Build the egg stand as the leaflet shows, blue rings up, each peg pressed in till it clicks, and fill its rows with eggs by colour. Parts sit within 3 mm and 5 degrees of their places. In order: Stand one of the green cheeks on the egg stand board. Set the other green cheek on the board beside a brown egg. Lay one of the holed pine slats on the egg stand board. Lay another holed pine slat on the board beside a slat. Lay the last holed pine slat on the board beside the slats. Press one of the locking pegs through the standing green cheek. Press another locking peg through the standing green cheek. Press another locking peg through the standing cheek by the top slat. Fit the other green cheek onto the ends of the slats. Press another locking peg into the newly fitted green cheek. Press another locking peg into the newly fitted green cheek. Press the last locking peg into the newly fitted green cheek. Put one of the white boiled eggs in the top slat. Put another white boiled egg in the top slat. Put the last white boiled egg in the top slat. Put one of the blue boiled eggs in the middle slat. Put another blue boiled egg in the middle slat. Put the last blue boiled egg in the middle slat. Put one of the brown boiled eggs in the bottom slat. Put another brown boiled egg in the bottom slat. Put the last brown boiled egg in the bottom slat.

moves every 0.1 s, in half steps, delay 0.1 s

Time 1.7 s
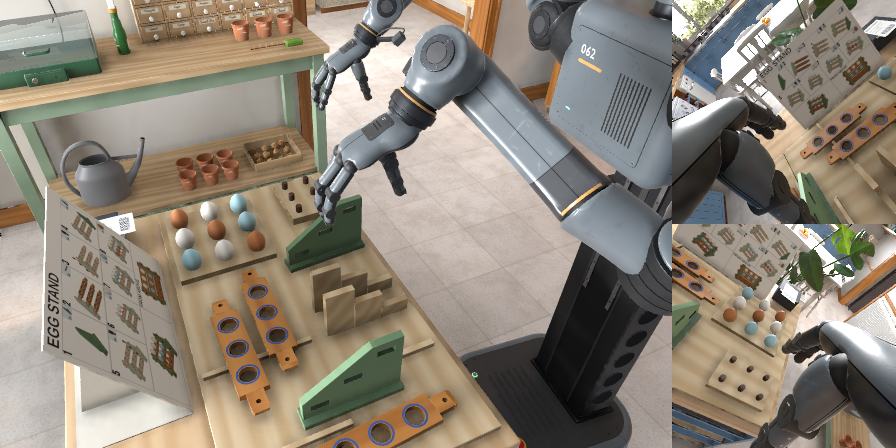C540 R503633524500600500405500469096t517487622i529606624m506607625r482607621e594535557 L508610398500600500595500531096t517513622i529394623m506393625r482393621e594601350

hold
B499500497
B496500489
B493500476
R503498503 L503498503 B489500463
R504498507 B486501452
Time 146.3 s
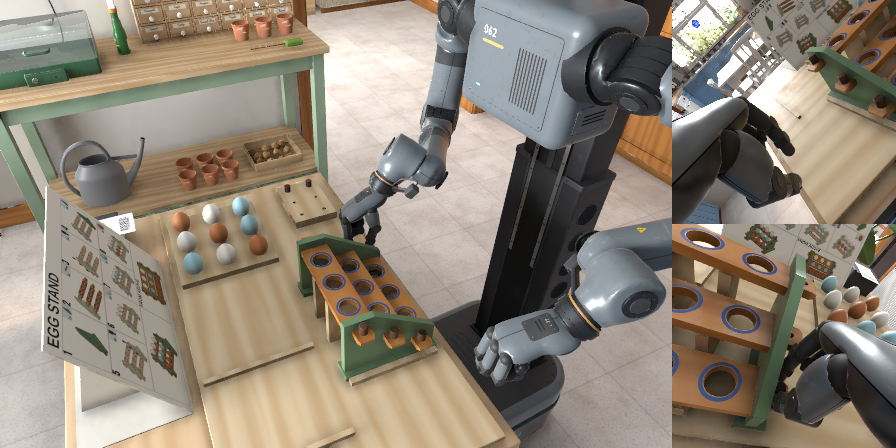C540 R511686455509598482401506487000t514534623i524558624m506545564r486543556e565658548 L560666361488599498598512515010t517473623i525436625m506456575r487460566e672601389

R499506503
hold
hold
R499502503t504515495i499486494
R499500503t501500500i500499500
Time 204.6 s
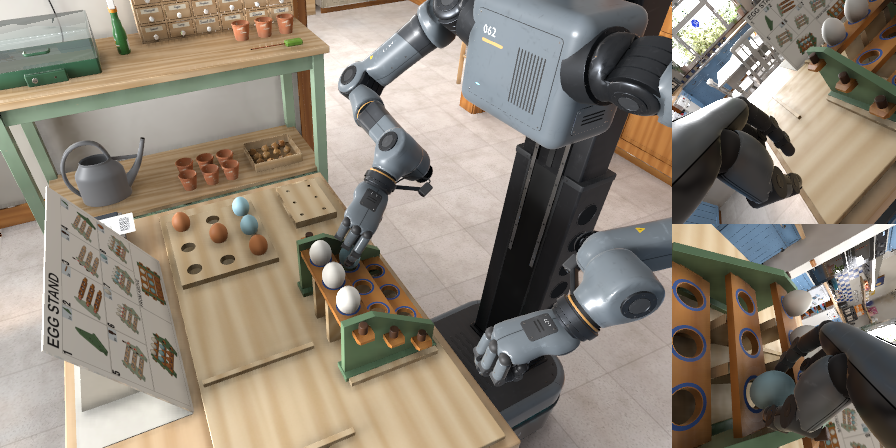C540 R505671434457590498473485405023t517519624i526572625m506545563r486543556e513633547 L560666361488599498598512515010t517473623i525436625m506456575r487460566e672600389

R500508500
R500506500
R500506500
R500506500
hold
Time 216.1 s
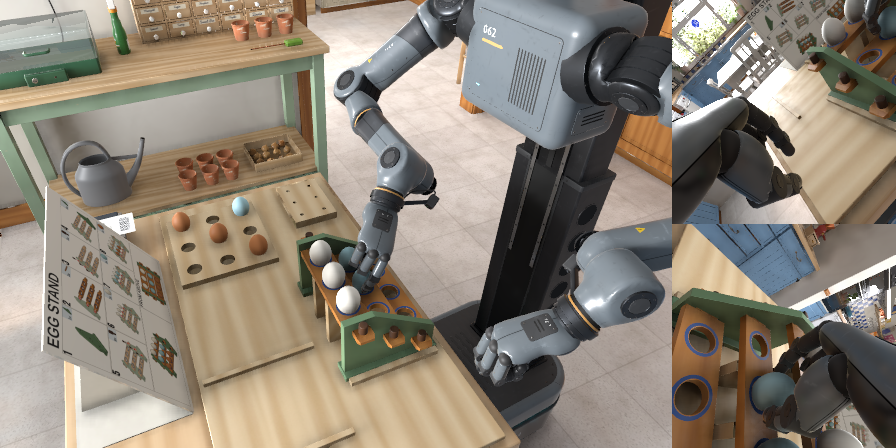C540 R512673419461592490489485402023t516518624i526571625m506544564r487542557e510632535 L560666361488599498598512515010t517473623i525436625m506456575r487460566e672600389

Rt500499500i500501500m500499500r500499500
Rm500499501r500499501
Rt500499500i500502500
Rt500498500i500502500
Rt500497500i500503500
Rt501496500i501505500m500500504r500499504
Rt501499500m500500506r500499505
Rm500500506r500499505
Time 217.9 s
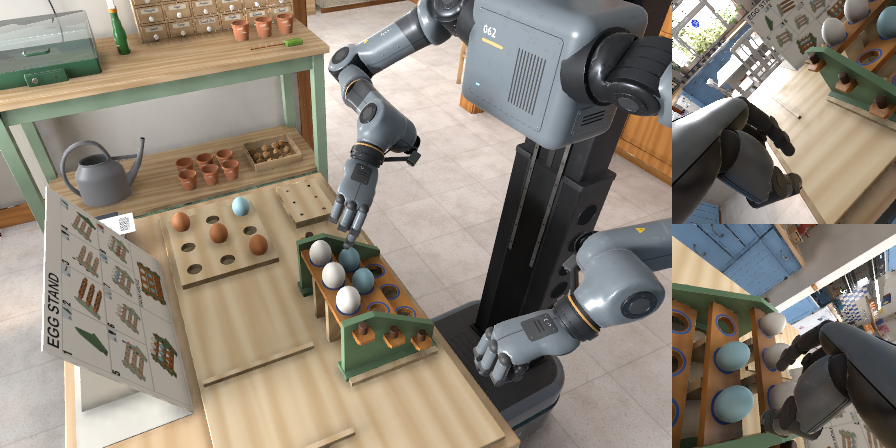C540 R502658436466593487484481403030t517514624i526578625m506544575r487540567e507623555 L559666361488599499598512515010t517473623i525436625m506456575r487460566e672600389

R434494585492508490500
R432498586492508490500
R430500587493508492500
R429500585493508492500
R429500585493506492500
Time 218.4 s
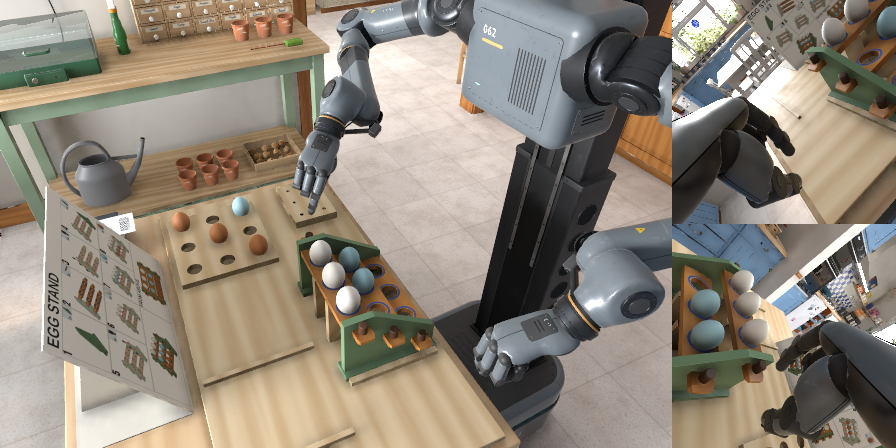C540 R484656459473595482475476406030t517514624i526577625m506544575r487540567e513609579 L560666361488599499598512515010t517473623i525436625m506456575r487460566e672600389

R429506583493506492500
R426510580493508492500
R422520577493508492500
R423528572493506492500
R421536567494506494500
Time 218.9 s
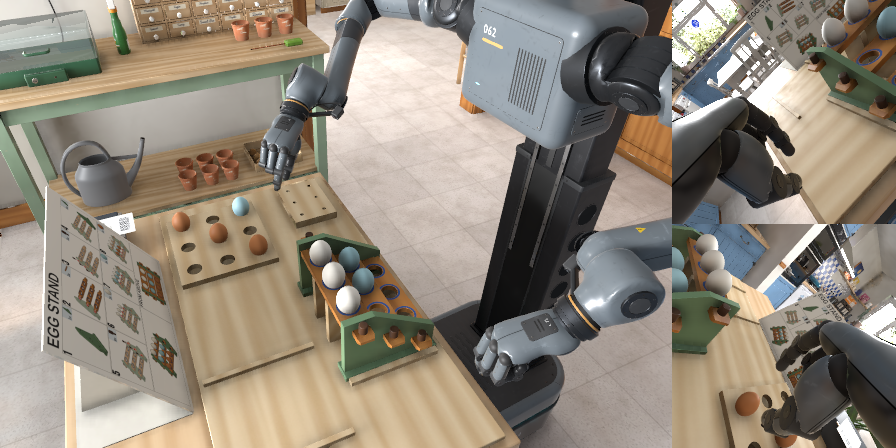C540 R467658479479595478468472409030t517514624i526577625m506544575r487540567e519593591 L560666361488599498598512515010t517473623i525436625m506456575r487460566e672600389

R419542561492506494500
R427542554492506494500
R436534547495506497500e468464467
R444532542497506497500e472484467
R453538537496504495500e474502473
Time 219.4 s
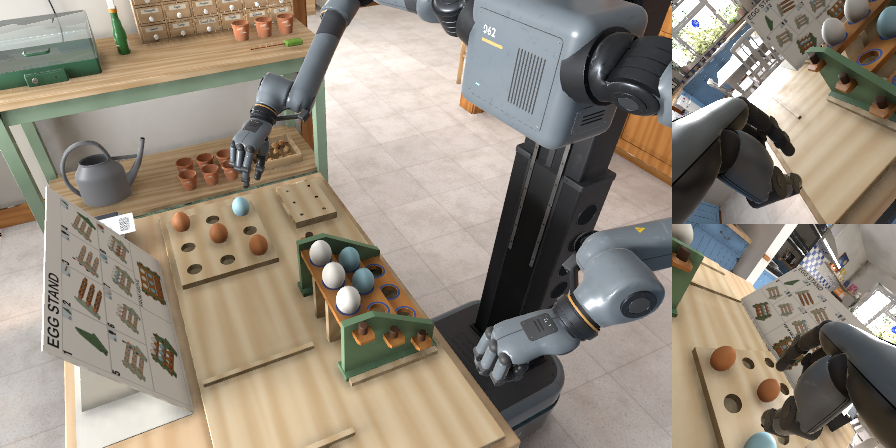C540 R446669496483594472462467414030t517514624i526577625m506544575r487540567e513582585 L559666360488599498598512515010t517473623i525436625m506456575r487460566e672600389

R455540534
R465542527499502496500
R478538516
R491524505
R499510503
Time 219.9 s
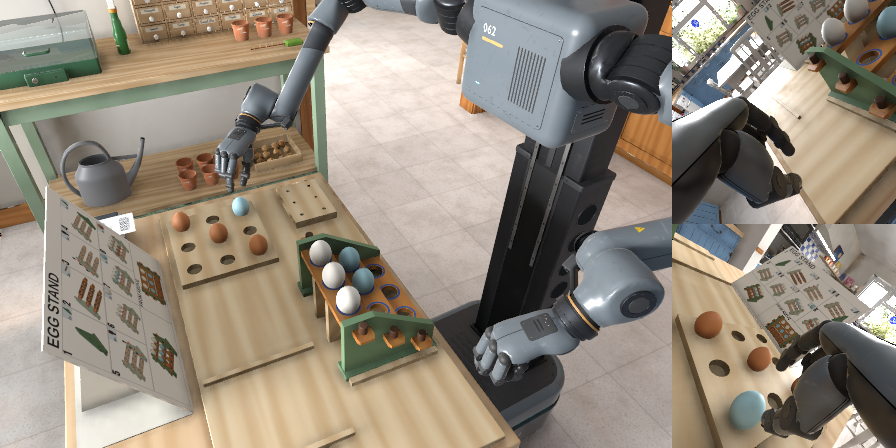C540 R436679504486594470458467415030t517514624i526577625m506544575r487540567e507586578 L559666361488599498598512515010t517473623i525436625m506456575r487460566e672600389

hold
hold
R503518497
R506534492
R507540489
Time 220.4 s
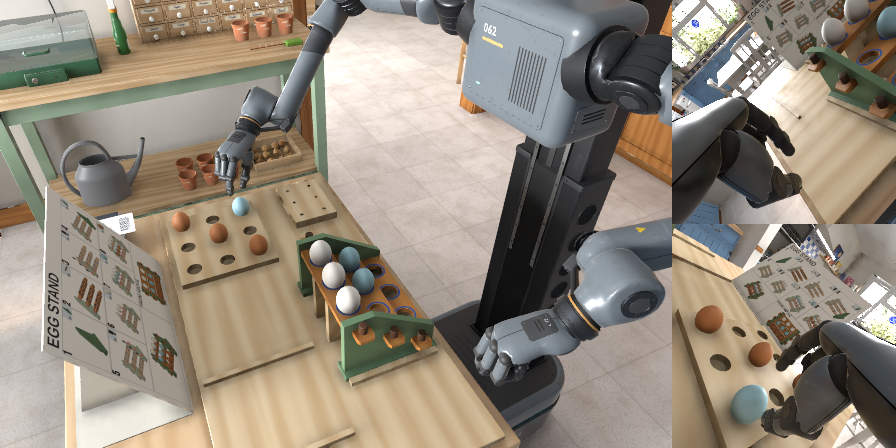C540 R435681504486594470458467415030t517514624i526577625m506544575r487540567e506587577 L560666361488599498598512515010t517473623i525436625m506456575r487460566e672600389

R505536490
R503530495501502502500
R502524499
hold
R500504500
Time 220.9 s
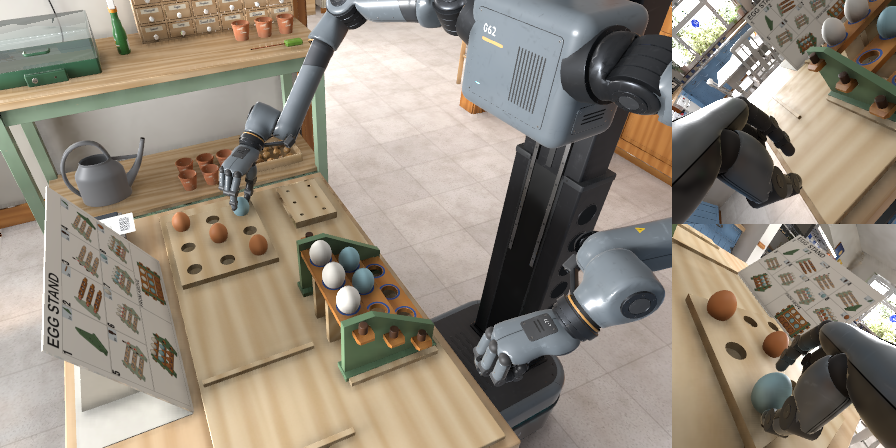C540 R437690502485594470458467416030t517514624i526577625m506544575r487540567e506595575 L559666360488599498598512515010t517473623i525436625m506456575r487460566e672600389

hold
hold
Rt500503500i500496500
Rt500505500i499494500
Rt500505500i499494500
Rt500504500i500498500
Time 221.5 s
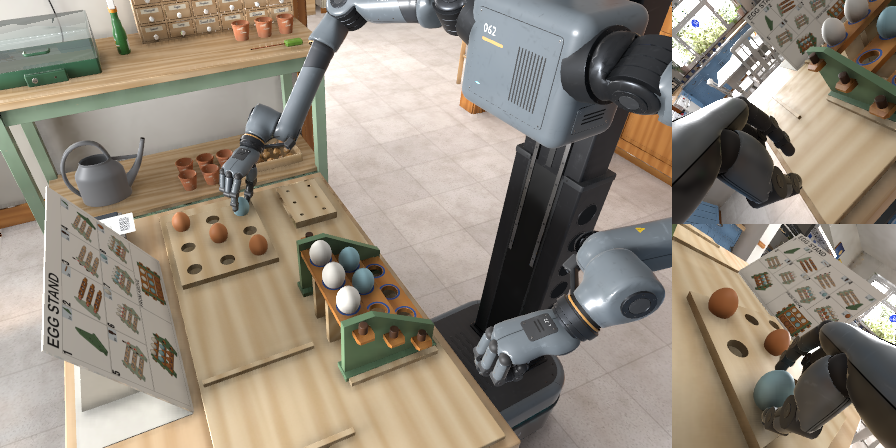C540 R437691502485594470458467416025t517517624i526574626m506544575r487540567e506595575 L560666361488599498598512515010t517473623i525436625m506456575r487460566e672600389

Ri499495499
Rt500507499i499491498m500500498r500501498
R500496500t501510498i499487497m500500497r500500497
R502474499i499489497m500500497r500500497
R505446496t502512498i499488497m500500497r500500497
R521428482i499489498m500500497r500500497
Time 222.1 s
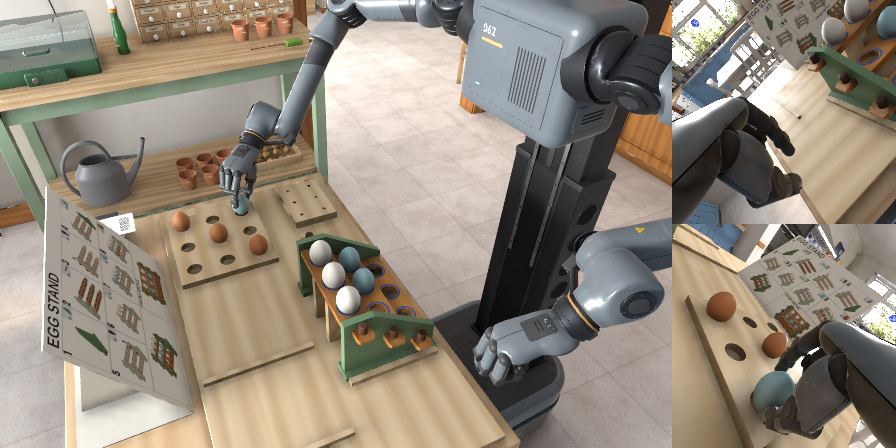C540 R437688502485594471458467416024t516517623i526571625m506544572r487540564e506594576 L559667361488599498598512515010t517473623i525436625m506456575r487460566e672600389

R540426468m500500497r500500497
R549438463
R549452463m500500497r500500497
R549460465
R556454458499498498500
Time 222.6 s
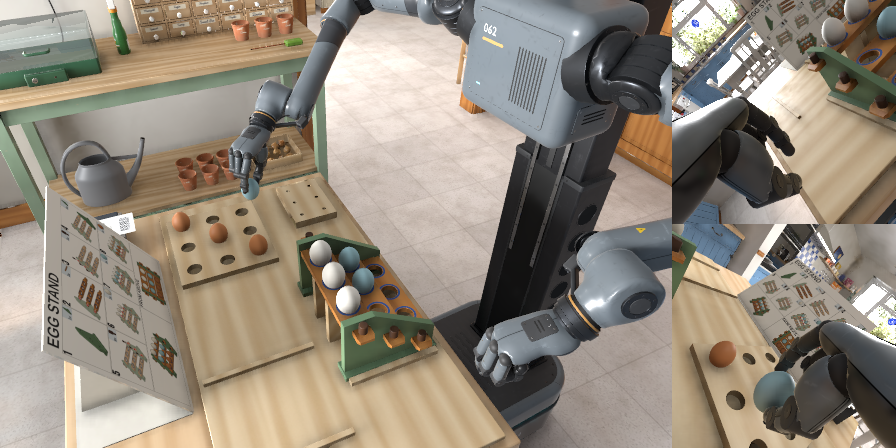C540 R446672494485594471458467416024t516518623i526571625m506544568r487540560e513588585 L560666360488599499598512515010t517473623i525436625m506456575r487460566e672600389

R564442451m500500497r500501498
R568436444
R569440441
R569450437m500501499r500502499
R569462430498500501500
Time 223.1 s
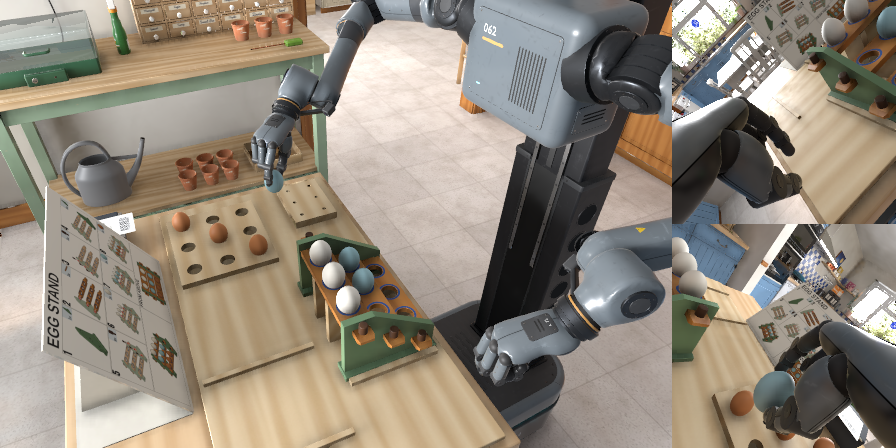C540 R465656480485594471458467416024t516517623i526571625m506544564r487541557e521597592 L560666361488599498598512515010t517473623i525436625m506456575r487460566e672600389

R569474424
R571484421
R569492418
R567496416
R566498415
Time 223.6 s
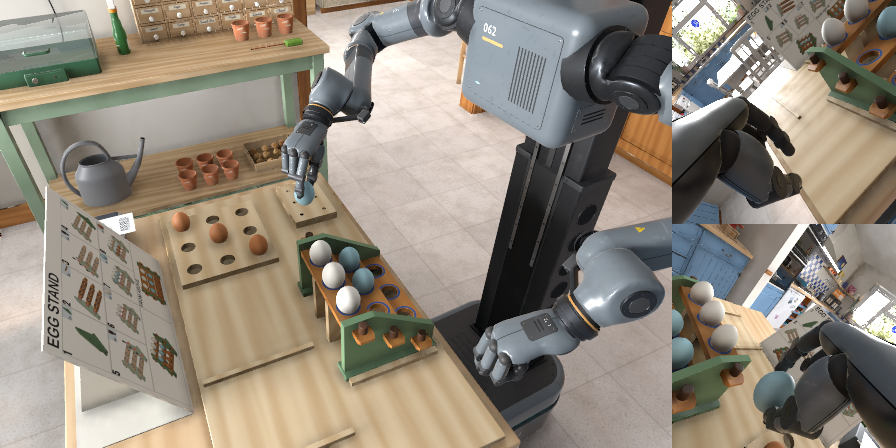C540 R483651459485594470458466416024t516517623i526571625m506545563r486543556e520614584 L560666361488599498598512515010t517473623i525436625m506456575r487460566e672600389

R566500415e482564422
R569500416e485556417
R567500416
R566504415
R564510415
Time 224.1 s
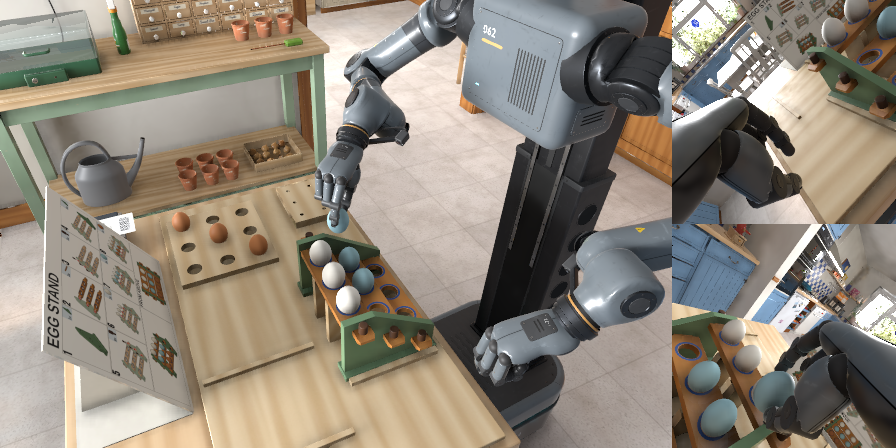C540 R501651436485594470458466416024t516517623i526571625m506545563r486543556e517631562 L559666361488599498598512515010t517473623i525436625m506456575r487460566e672600389

R560518415
R556526416e512528410
R550536418e514522417
R542546423
R526552441
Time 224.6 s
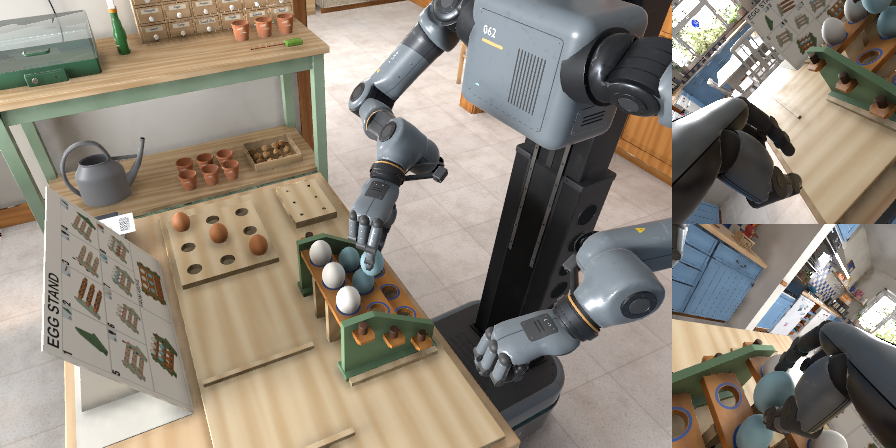C540 R515658413485594470458466416024t516518623i526571625m506545563r486543556e519641538 L560666360488599498598512515010t517473623i525436625m506456575r487460566e672600389

R513556458
R501552477
R496542489
R495524497
hold
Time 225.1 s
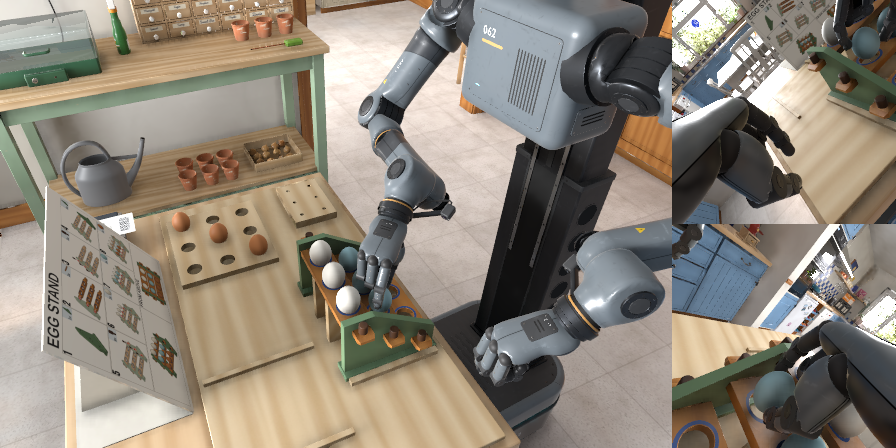C540 R518671404485594470458466416024t516518623i526571625m506545563r486543556e525645529 L560666360488599498598512515010t517473623i525436625m506456575r487460566e672600389

hold
Rt503512498
hold
R498502501
R496506501
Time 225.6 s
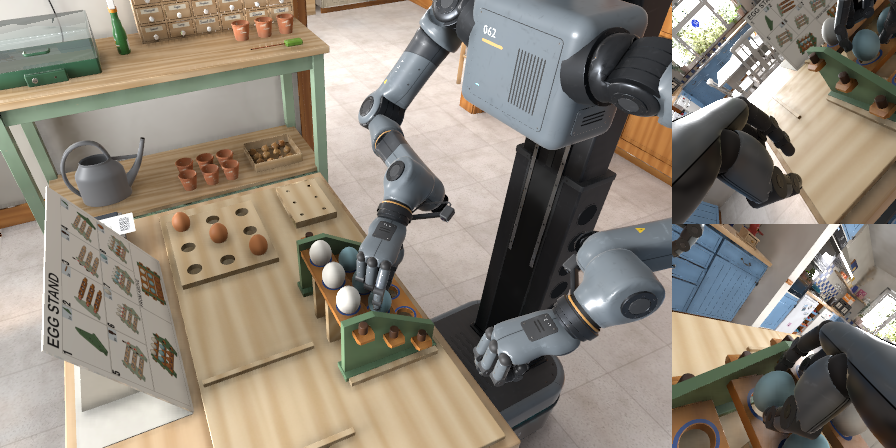C540 R518671404485594469458466416024t517518623i526571625m506545563r486543556e525645529 L560666360488599498598512515010t517473623i525436625m506456575r487460566e672600389

R498508501
R498508501
R500506500
R500506500
hold
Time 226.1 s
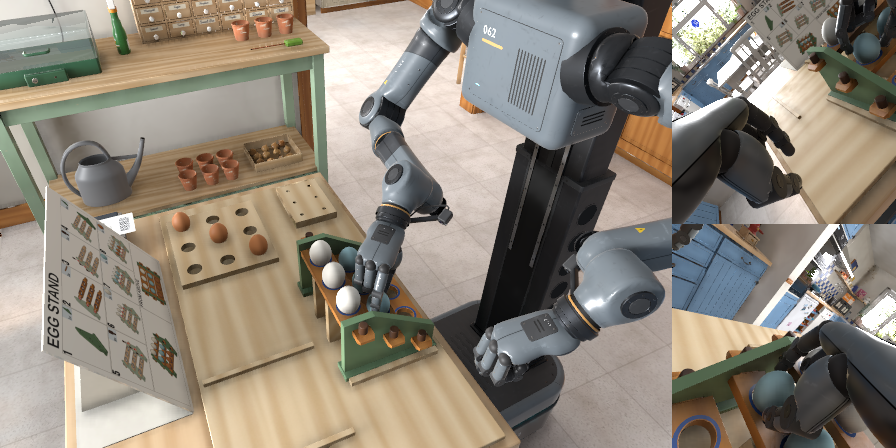C540 R517673404485594469458466416024t517518623i526571625m506545563r486543556e525645529 L560666360488599498598512515010t517473623i525436625m506456575r487460566e672600389

hold
R500504500
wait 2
R500504500t502509499i499491498
Rt501503500i500497500
Rt500499500i500501500
Rt500499500i500501500
Rt500498500i500501500
R500502500t500497500i500502500
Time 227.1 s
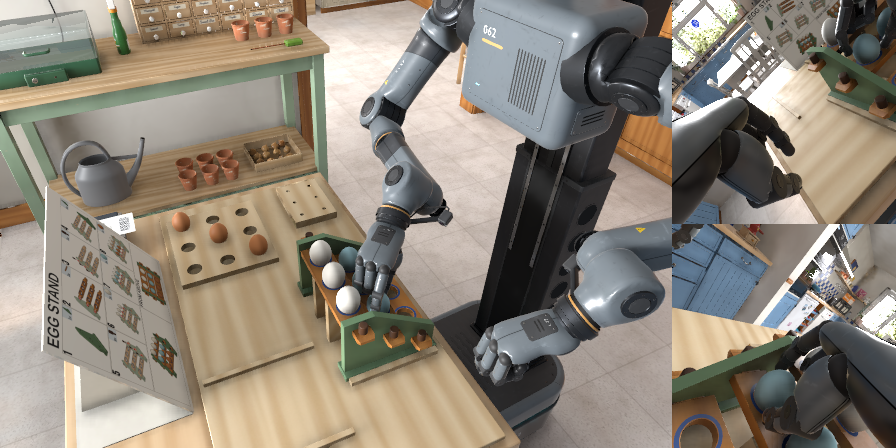C540 R517674404485594469458466416027t517516623i526574625m506545563r486543556e526645529 L560666361488599498598512515010t517473623i525436625m506456575r487460566e672600389

Rt500496500i500503500
hold
Rt500496500
hold
R500498500
R500480500t501496500e489490497
R497456505
R487438525503500503500t500502500i500501500m500499504r500498504
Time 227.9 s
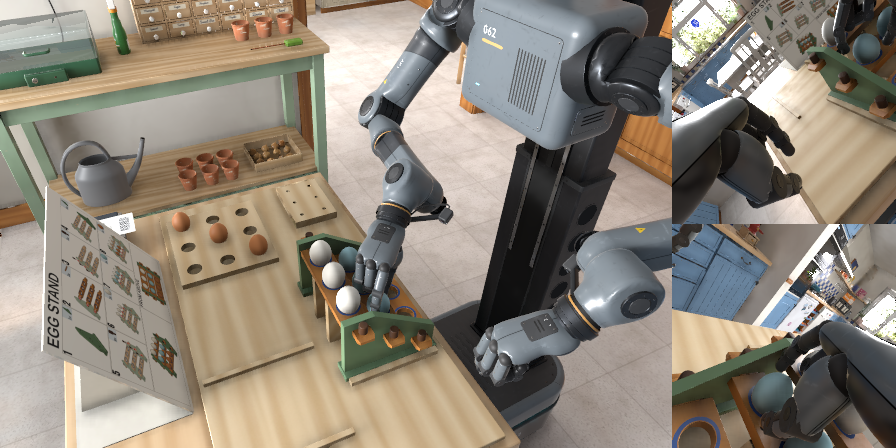C540 R517671404485594469458466416033t517511623i526577625m506545563r486543556e525645529 L560666360488599498598512515010t517473623i525436625m506456575r487460566e672600389

R474436549508498506500t500504500m500500506r500497506
R462440568511496509500m500500506r500498507
R453448581513498508500m500500506r500499506
R446458584514498510500m500500505r500500504e462458568
R439468584514496510500m500499504r500500503
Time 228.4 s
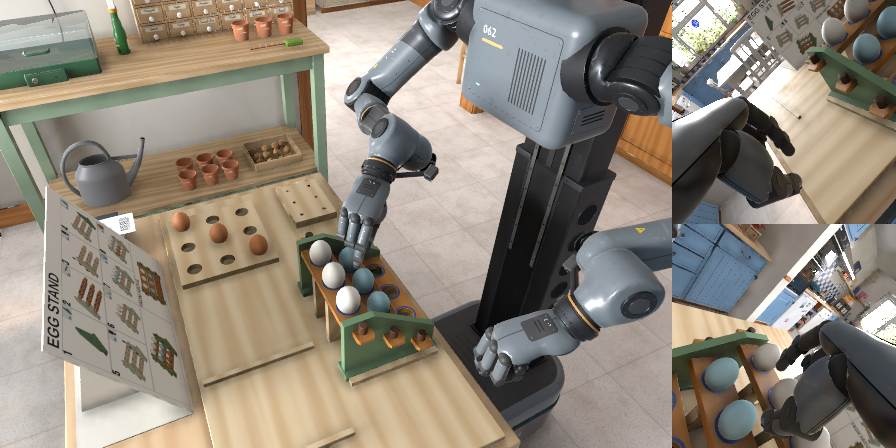C540 R509657418480595476461470413030t517514623i526578625m506544570r487540564e517638539 L560666360488599499598512515010t517473623i525436625m506456575r487460566e672600389

R430476580514496510500
R427488579514498510500
R422498577512498511500m500500501
R419508572512498511500
R417518566512498511500
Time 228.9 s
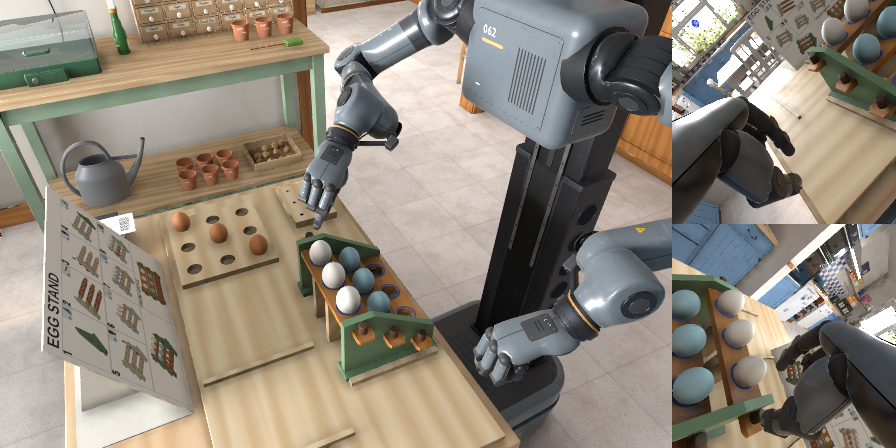C540 R488652442470595487467477409029t517515623i526578625m506544575r487540567e511626558 L560666361488599499598512515010t517473623i525436625m506456575r487460566e672600389

R417532561512498511500
R417546555511498509500e501472535
R420554550510498509500e502480525
R422558545510498509500e503490516
R427562539507500508500e503498508
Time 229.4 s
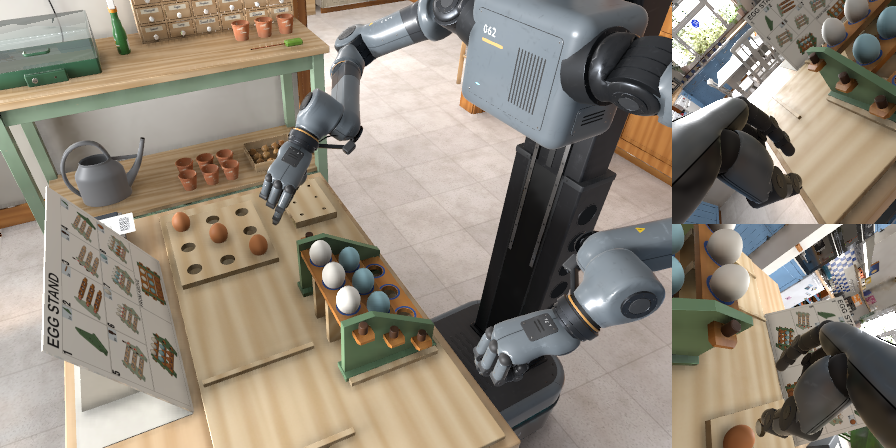C540 R469662456463593495470483406029t517515623i526578625m506544575r487540567e511618569 L560666361488599498598512515010t517473623i525436625m506456575r487460566e672600389

R437558534506500506500e503504501
R452552527506498504500
R470546516503498503500
R484538508
R495522504
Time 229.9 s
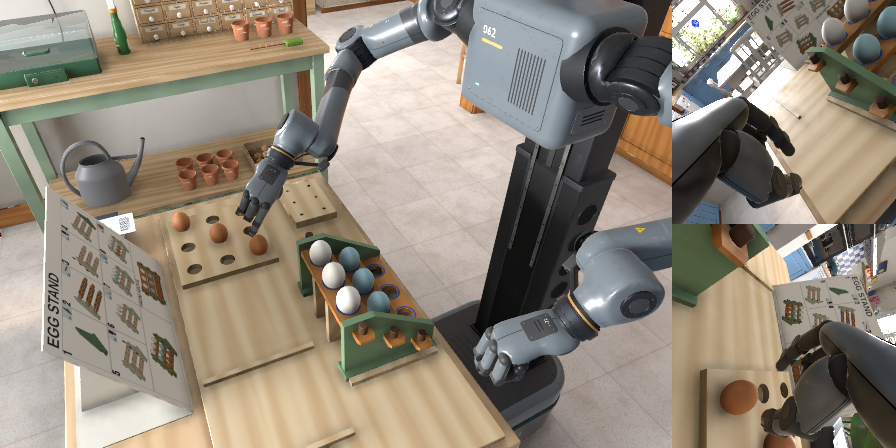C540 R453678465458591500472487405029t517515623i526578625m506544575r487540567e511619570 L559666361488599498598512515010t517473623i525436625m506456575r487460566e672600389

hold
R500500500
hold
R500502500
R501516497
R501532496501502502500
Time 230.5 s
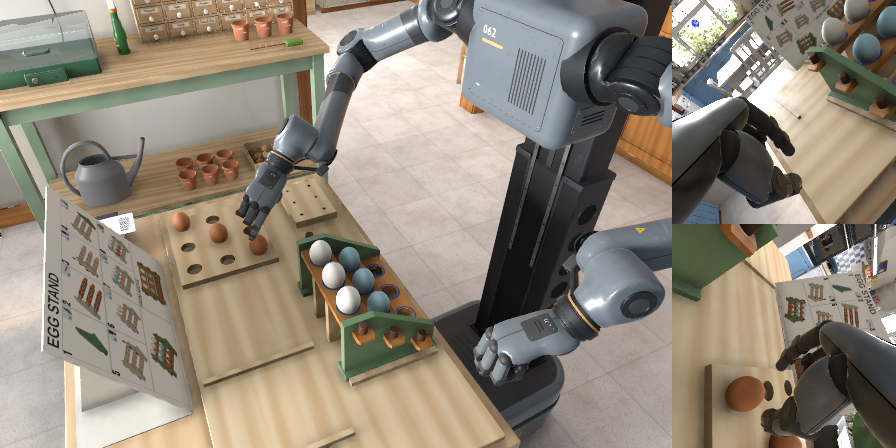C540 R453680465458591500472487405029t517515623i526578625m506544575r487540567e512621569 L560666361488599498598512515010t517473623i525436625m506456575r487460566e672600389

R501540496
R501540497
R502532499
R500522500
R500512500
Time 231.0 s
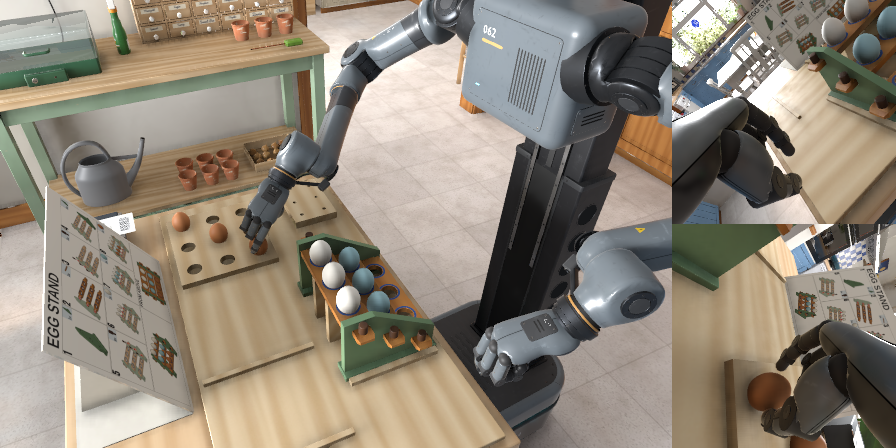C540 R453689464457590501471487405029t517515623i526578625m506544575r487540567e515627566 L560666360488599498598512515010t517473623i525436625m506456575r487460566e672600389

hold
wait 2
R500500500t499505500i499494499
hold
Ri500494500
Rt500498500i500499500
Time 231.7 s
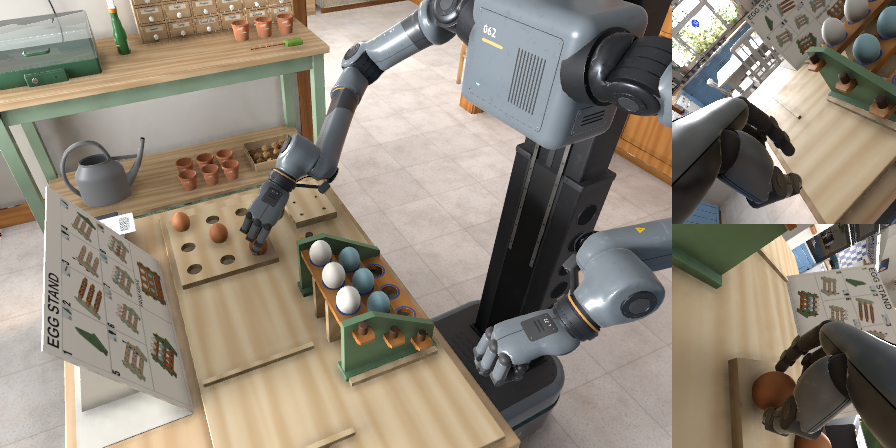C540 R453690464457590501471487405025t516517623i526573625m506544575r487540567e515628566 L560666361488599498598512515010t517473623i525436625m506456575r487460566e672600389

Rt501503500i500497500m500500499
Rt501508499i499494498m500500497r500500498
Rt501512499i499491498r500500497
Rm500500497
R500484500i499490498m500500497r500500497
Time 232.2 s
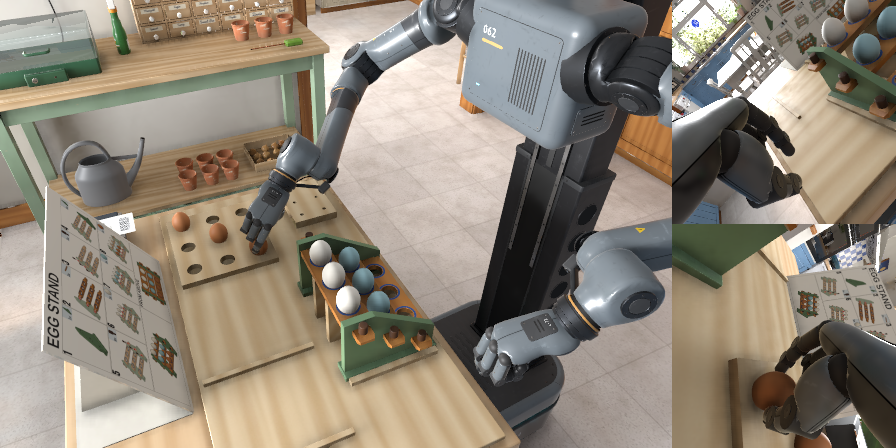C540 R453690464457590501471487405023t516518623i526572625m506544573r487540566e515628566 L560666360488599498598512515010t517473623i525436625m506456575r487460566e672600389

R502456499m500500497r500500497
R518432498m500500497r500500497
R547420495m500500497r500500497
R571420491
R583424491t502511498m500500497r500501497e501480523
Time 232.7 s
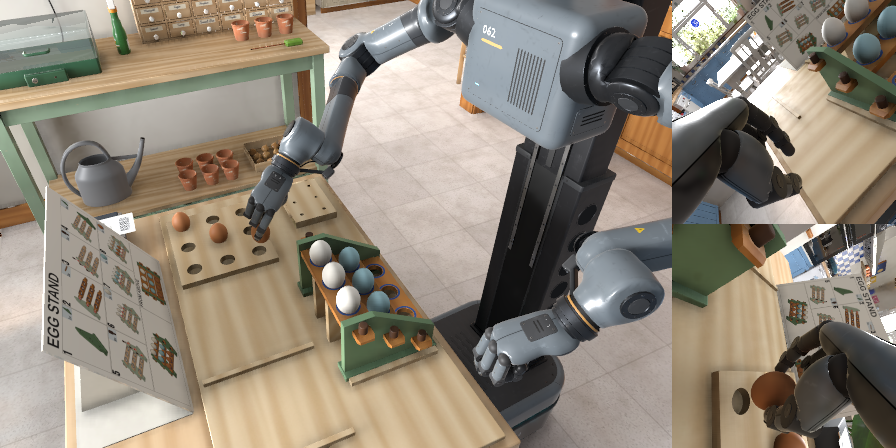C540 R457678463457590500472487405022t516519624i526572625m506544568r487540560e514623570 L559667360488599499598512515010t517473623i525436625m506456575r487460566e672600389

R590432487500500500500e501486516
R595442481
R599454475499500498500m500501498r500501499
R603464468
R605478461500500500500
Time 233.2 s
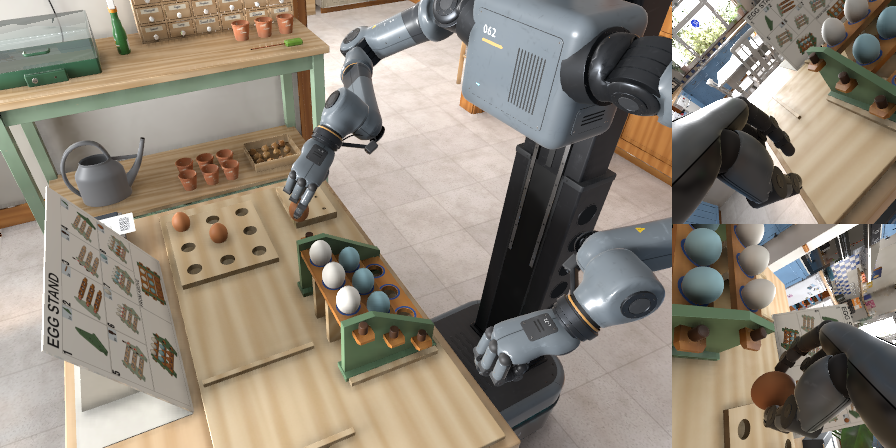C540 R481661459457590500472486405022t516519623i526572625m506544565r487541557e515621572 L559666361488599498598512515010t517473623i525436625m506456575r487460566e672600389

R607488454
R604500450498500501500
R602510451e511548431
R591532457
R572558463
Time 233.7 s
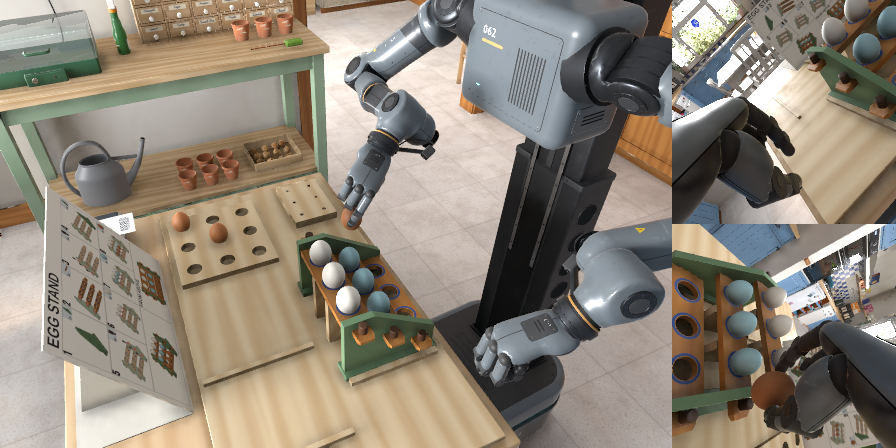C540 R506658449457590499471485405023t516519623i526572625m506545564r487542557e517634558 L560666360488599498598512515010t517473623i525436625m506456575r487460566e672600389

R546576474
R520580483
R501572489e513510500
R494556494e504502501
R494534496
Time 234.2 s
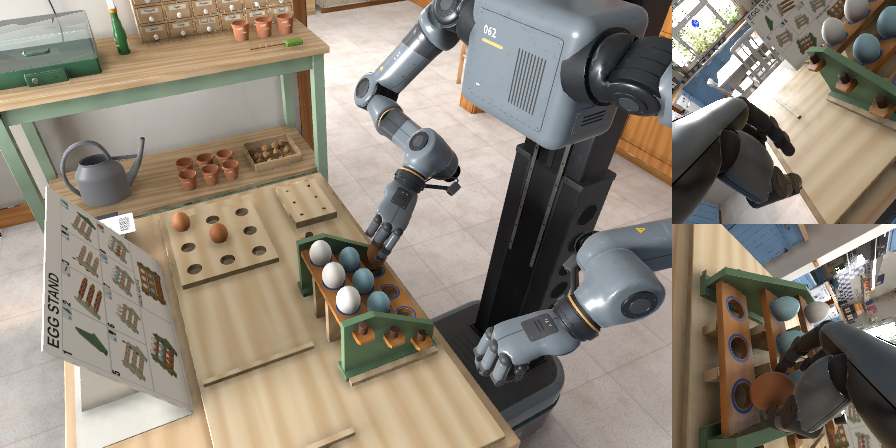C540 R520676440457590499471485405022t516519623i526571625m506545564r487542557e523642551 L560666360488599498598512515010t517473623i525436625m506456575r487460566e672600389

R497514497
hold
hold
hold
R498502501
R498506501
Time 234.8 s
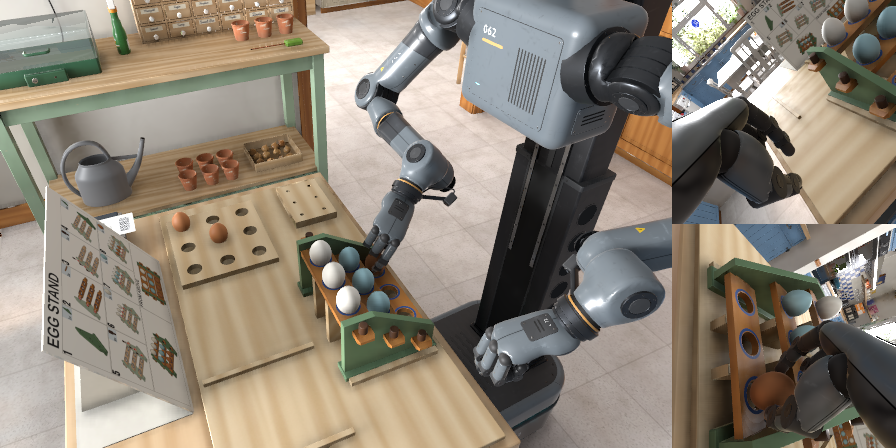C540 R519681440457590499471485405022t516519623i526571625m506545564r487542557e523642551 L560666361488599498598512515010t517473623i525436625m506456575r487460566e672600389

R500508500
R501506502
R501506502
R500506500
R500506500
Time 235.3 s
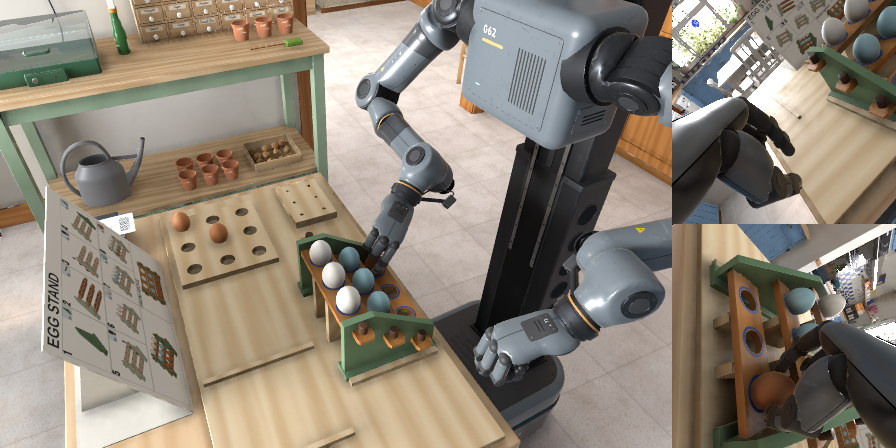C540 R519682440457590498472485405022t516519623i526571625m506545564r487542557e524642551 L560666361488599498598512515010t517473623i525436625m506456575r487460566e672600389

hold
hold
R500500500t504511499i499489498r500501499
hold
hold
hold
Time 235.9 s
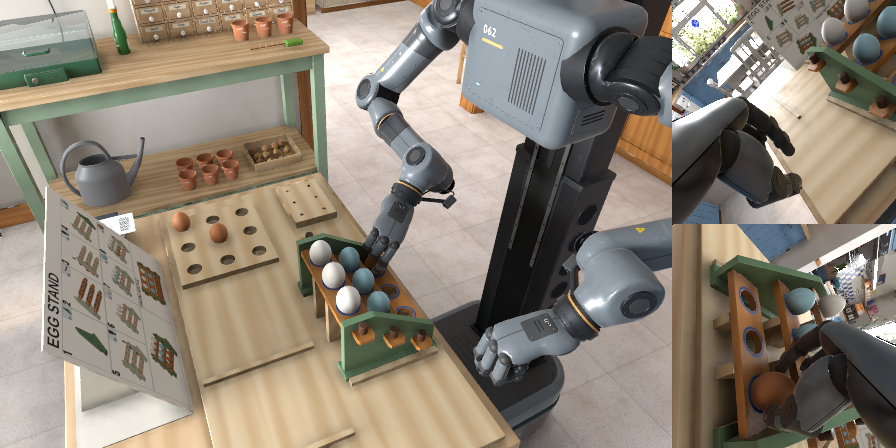C540 R519682440457590499471485405022t516519624i526571625m506545564r486543556e524642551 L560666361488599498598512515010t517473623i525436625m506456575r487460566e672600389

Rt501507499i499494499
Rt500501500i500499500
Rt500499500i500501500
Rt500498500i500501500
Rt500498500i500502500
Rt500497500i500502500
Ri500503500
Rt501498500m500499503r500499503
Ri500502500m500500506r500499505
Rt501500500m500500506r500499505
